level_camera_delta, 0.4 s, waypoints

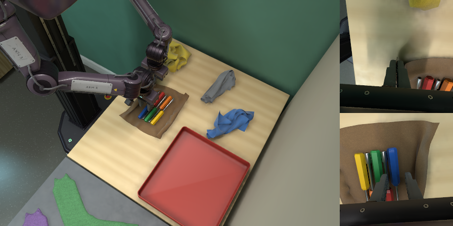R -81 1125 656, 0 100 0, -85 1 53, 32. L -51 1129 794, -8 100 5, 84 10 -53, 2. Base. Camera 1957, 2 88 48, 100 -2 0

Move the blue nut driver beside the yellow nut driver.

R498505501500500500500 L500500500500500500501 B500500500
